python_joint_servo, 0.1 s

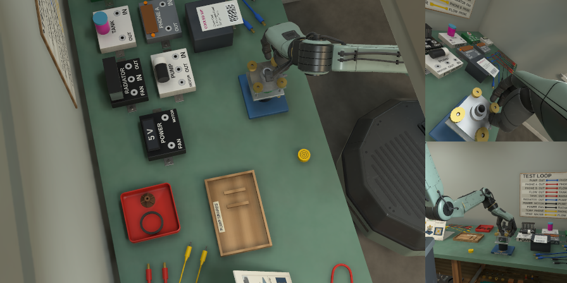R joints 30 15 82 -36 -86 73, 488 -367 134, 0 0 -100, -24 -97 0, 24, tips 17 34 148, 32 77 149, 7 79 149, -14 51 69. Torso joints 826. Base. Camera 1046 186 1591, -20 -29 -94, -84 54 1
arm.servo_j([0.525, 0.260, 1.439, -0.621, -1.507, 1.270])
arm.gripper.move(0.024)
arm.move_thumb(0.017, 0.034, 0.148)
arm.move_index(0.032, 0.077, 0.149)
arm.move_middle(0.007, 0.079, 0.149)
arm.move_ring(-0.014, 0.051, 0.069)
torso.move(0.826)
base.move(0.000, 0.000, 0.000)

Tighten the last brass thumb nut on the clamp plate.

arm.gripper.move(0.033)
arm.move_thumb(0.019, 0.030, 0.149)
arm.move_index(0.031, 0.081, 0.150)
arm.move_middle(0.008, 0.083, 0.150)
arm.move_ring(-0.014, 0.050, 0.075)
base.move(0.000, 0.000, 0.001)
